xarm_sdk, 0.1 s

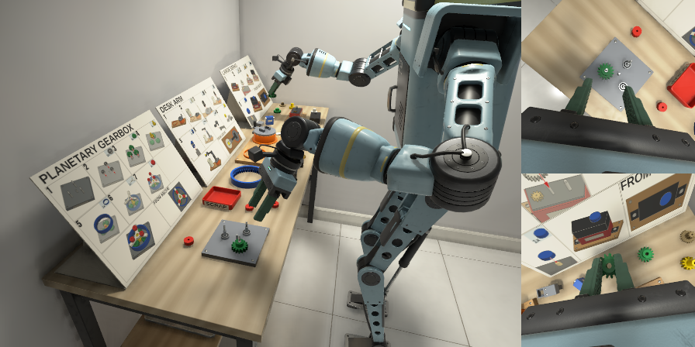R 605 -489 140, 53 -13 -84, -25 -97 0, 20. L 409 476 123, 42 24 -87, 48 -88 -1, 50. Base. Camera 234 1081 576, 23 -84 -49, -96 -27 0
right.set_servo_cartesian([604.7, -489.4, 139.9, 179.9, -32.9, -14.1])
right.set_gripper_position(155)
left.set_servo_cartesian([408.5, 476.4, 123.4, -179.4, -29.1, 28.6])
left.set_gripper_position(383)
base.move(0.0, 0.0, 0.0)

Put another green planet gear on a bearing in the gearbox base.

right.set_servo_cartesian([604.6, -488.8, 139.8, 179.8, -32.9, -14.1])
right.set_gripper_position(66)
left.set_servo_cartesian([408.5, 476.9, 123.1, -179.5, -29.1, 28.6])
base.move(0.9, 6.8, 0.0)
